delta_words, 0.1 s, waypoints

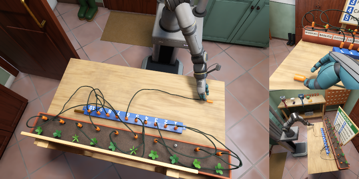R 345 849 338, 51 82 -26, -45 0 -89, 12, tips 13 22 105, 12 56 106, 5 36 62. Base. Camera 892, -4 91 42, 100 4 0

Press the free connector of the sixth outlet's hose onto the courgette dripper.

R right 1 up 1 near 1 open 1t500499500i500500500m501501499 B500501500
